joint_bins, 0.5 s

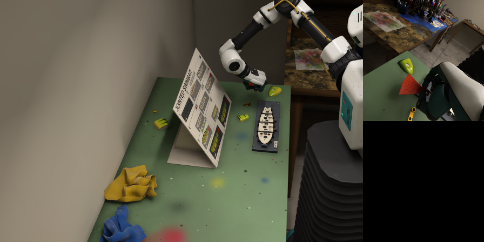R joints -34 123 94 -66 89 12, 290 -460 74, -5 -20 -98, -100 2 5, 2, tips 18 34 106, 19 57 108, 6 44 65, -10 41 58, -22 42 53. Torso joints 270. Base. Camera 660 1142 1226, -2 -78 -63, -100 7 -5

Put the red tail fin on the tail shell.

114 123 154 154 104 190 0 128 128 128 128 128 128 128 128 128 128 128 128 128 128 128 128 128 128 128
